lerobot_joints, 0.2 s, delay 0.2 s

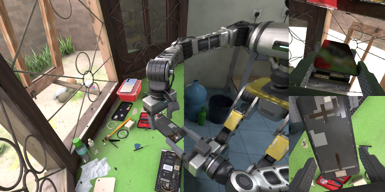R joints 85 20 -74 58 -101 99 -57, 576 -154 176, 0 0 -100, 100 6 0, 71. L joints 54 9 -50 49 135 -58 -93, 571 -73 166, 7 -100 0, 100 7 0, 66. Torso joints 367. Camera 807 162 586, -39 -71 -59, -83 54 -10
{"right_j1.pos": 85.2, "right_j2.pos": 20.1, "right_j3.pos": -74.3, "right_j4.pos": 57.8, "right_j5.pos": -101.2, "right_j6.pos": 99.4, "right_j7.pos": -57.5, "right_grip.pos": 65, "left_j1.pos": 53.8, "left_j2.pos": 9.5, "left_j3.pos": -50.3, "left_j4.pos": 49.2, "left_j5.pos": 134.6, "left_j6.pos": -58.2, "left_j7.pos": -93.1, "left_grip.pos": 60, "t1.pos": 367.2}

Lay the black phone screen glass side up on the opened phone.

{"right_j1.pos": 85.2, "right_j2.pos": 20.1, "right_j3.pos": -74.3, "right_j4.pos": 57.8, "right_j5.pos": -101.2, "right_j6.pos": 99.4, "right_j7.pos": -57.4, "right_grip.pos": 78, "left_j1.pos": 53.8, "left_j2.pos": 9.4, "left_j3.pos": -50.6, "left_j4.pos": 48.9, "left_j5.pos": 135.3, "left_j6.pos": -58.2, "left_j7.pos": -88.2, "left_grip.pos": 55, "t1.pos": 367.2}
